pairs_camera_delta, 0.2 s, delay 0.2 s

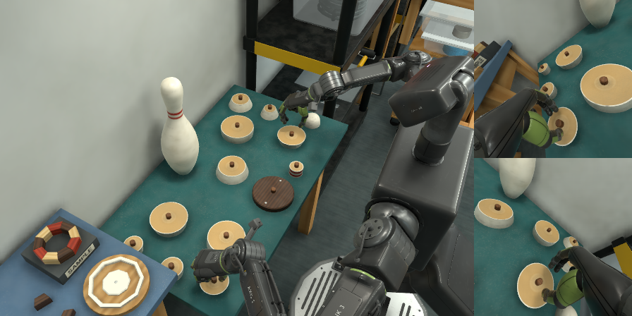R 196 -125 1521, 1 68 74, -88 -34 32, 40, tips 15 19 124, 24 74 125, 6 74 125, -10 40 67, -22 39 60. L -64 311 1162, 1 68 74, 92 27 -27, 32, tips 14 -24 125, 24 -70 126, 6 -70 125, -10 -40 66, -21 -39 60. Base. Camera 1128, -1 -68 -74

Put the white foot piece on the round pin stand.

R: grip=+1 thumb thumb_x=+0 thumb_y=+0 thumb_z=+0 index index_x=+0 index_y=+0 index_z=+0 middle middle_x=+0 middle_y=+0 middle_z=+0 ring ring_x=+0 ring_y=+0 ring_z=+0 little little_x=+0 little_y=+0 little_z=+0 | L: position x=-1 y=+7 z=+7 rotation rx=+0.0 ry=+0.0 rz=+0.0 grip=+1 thumb thumb_x=+0 thumb_y=+0 thumb_z=+0 index index_x=+0 index_y=+0 index_z=+0 middle middle_x=+0 middle_y=+0 middle_z=+0 little little_x=+0 little_y=+0 little_z=+0 | base forward=+0 left=+0 turn_left=+0.0
